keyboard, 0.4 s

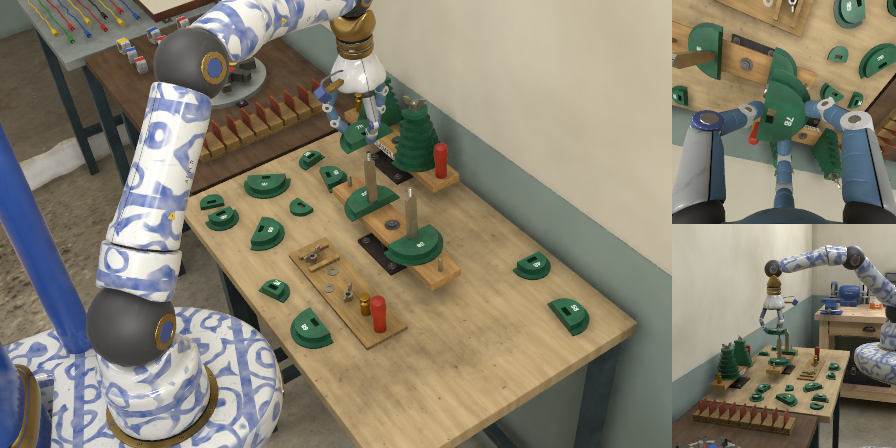R -33 822 1165, 1 100 0, -34 0 94, 49, tips 0 -33 146, 28 16 146, -27 16 146. Base. Camera 1040, -7 67 74, 100 10 0

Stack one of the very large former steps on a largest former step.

> a3 f1 w5 e1 x15
